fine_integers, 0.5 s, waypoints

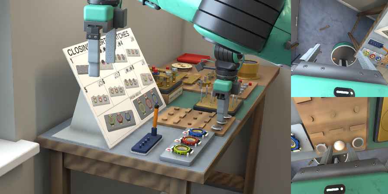R 384 -318 39, 0 0 -100, -22 -98 0, 42. L 629 216 309, 0 0 -100, 0 -100 0, 110. Base. Camera 373 1141 545, 17 -94 -30, -98 -19 4
38447,-31765,3917,31193,-3424,74,4187,62902,21615,30883,-31405,-3,28,11000,0,0,0

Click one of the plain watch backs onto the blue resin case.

38489,-31726,2882,31192,-3425,67,4187,62912,21601,30878,-31406,-3,8,11000,5,4,1
